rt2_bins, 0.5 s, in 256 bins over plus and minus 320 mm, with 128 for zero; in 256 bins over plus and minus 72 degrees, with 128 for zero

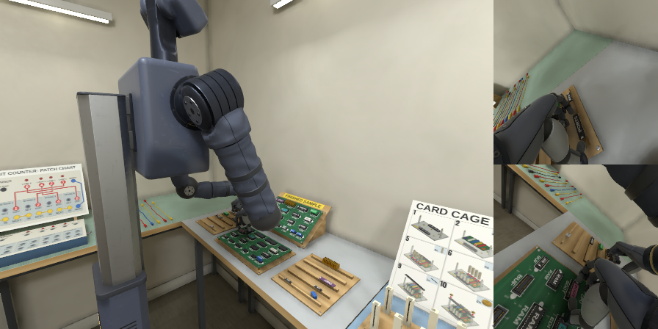R 400 120 16, 0 1 -100, -3 100 1, 18, tips 18 23 107, 18 69 108, 7 44 66, -10 42 59, -21 41 53. L 498 258 17, 0 0 -100, 2 -100 0, 36, tips 15 -11 112, 15 -82 113, 6 -44 74, -10 -41 66, -22 -39 60. Base. Camera -169 -650 506, 60 78 -18, 79 -61 0

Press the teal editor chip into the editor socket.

0 128 128 129 128 128 128 201 128 127 128 128 130 128 128 128 130 128 127 130 128 128 129 128 128 124 128 128 128 186 128 125 126 128 130 126 128 128 128 128 128 128 128 128 128 128 128 128
